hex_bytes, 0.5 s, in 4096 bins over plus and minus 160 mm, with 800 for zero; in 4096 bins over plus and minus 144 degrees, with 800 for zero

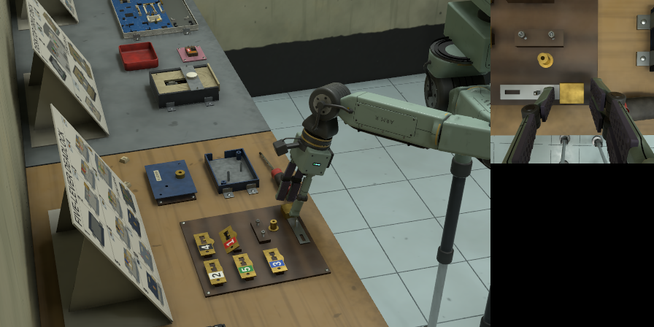R 92 1028 1429, -30 95 -8, -27 0 96, 48. Base. Camera 1063, 0 55 84, 100 1 0

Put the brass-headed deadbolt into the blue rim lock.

7E3806854800800800CD5800800800
